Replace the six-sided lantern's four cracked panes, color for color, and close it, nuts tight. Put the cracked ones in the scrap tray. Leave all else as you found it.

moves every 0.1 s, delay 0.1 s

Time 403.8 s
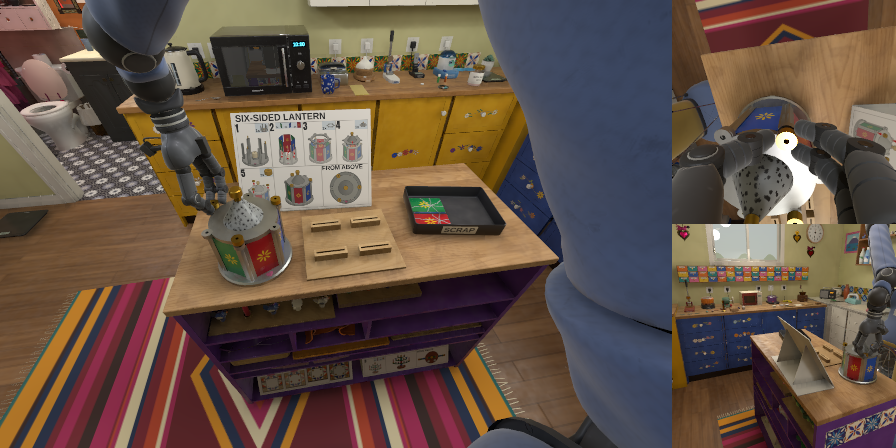C543 R425594373510599495506504600018t500479676i515520678m485519678e504447325

R498500499505543498500t500505498i500496499m500495498
R498499499505551498500t500512495i500492497m500490496
R498499500506552498500t500516494i500488496m500487495
R499499500506552497500m500487495
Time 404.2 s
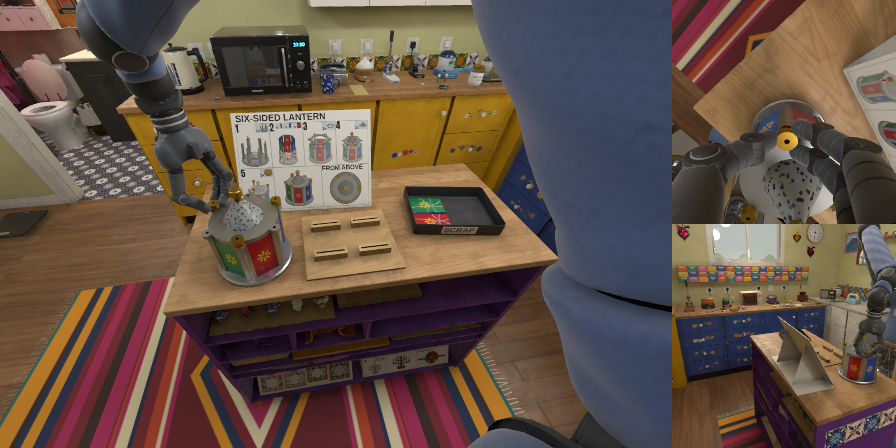C543 R424594373510599496571496570012t500482675i515516677m485517677e510453335

R499499500506552497500i500492498
R499499500506552497500t500512495i500493497m500488496e505516518
R500499500506552497500t500511496i500493498m500489497
R500499500506551498500t500510496i500494497
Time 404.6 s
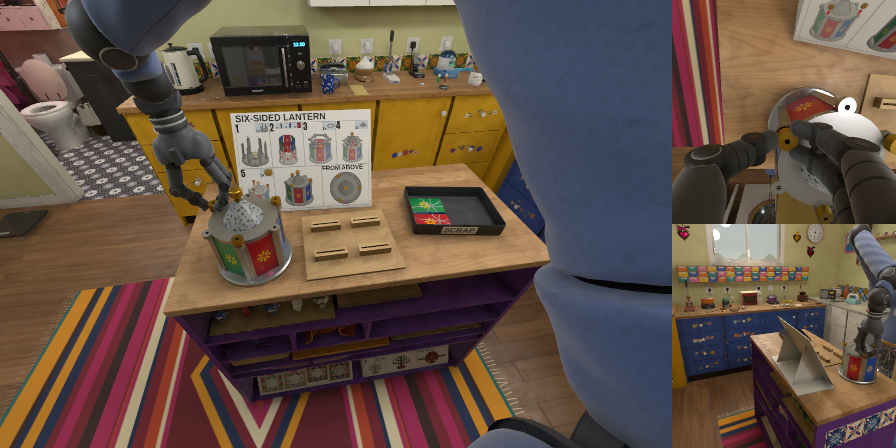C543 R424594373511599496599489497011t500483675i515516677m485517678e514460343

R500499500505550498500t500509497i500494498m500490497
R500499500505550497500t500507497i500495498m500491496e501518515
R500499499505550497500t500507498i500496499m500492497
R500499499505549497500t500506498i500497499m500493497e500514511
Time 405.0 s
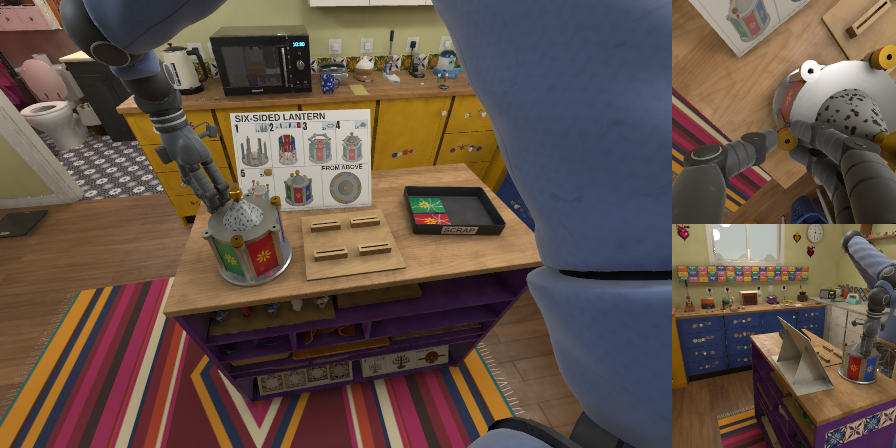C543 R424594374511599496567490427012t500482676i515516677m485517678e517468351

R500499499505545497500e498510507
R500499499505542497500
R500499499505542498500m500494498e502514511
R501500499505545498500
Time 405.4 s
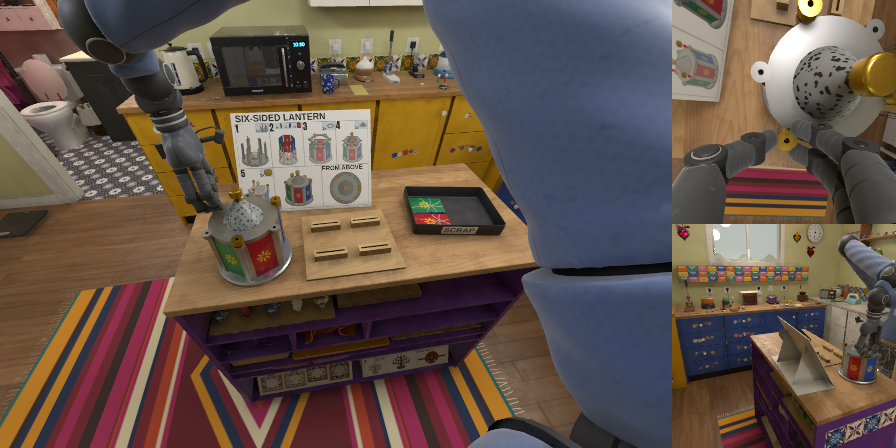C543 R425594374511599496506495400012t500482676i515516677m485517677e519472355

R501499498505547498500
R500500498505548497500e501517511
R500500498505548497500
R500499498505547497500
